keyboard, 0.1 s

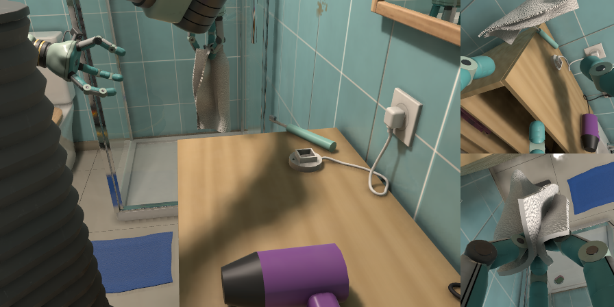R -60 262 939, 0 100 0, -75 0 66, 7, tips 0 -9 147, 8 7 146, -12 9 146. L -278 283 856, 94 33 8, 33 -95 2, 89, tips 0 53 147, 46 -26 147, -45 -27 147. Camera 1288, -1 51 86, 100 2 0

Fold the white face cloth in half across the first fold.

R> d2 f3 s12 e1 z35
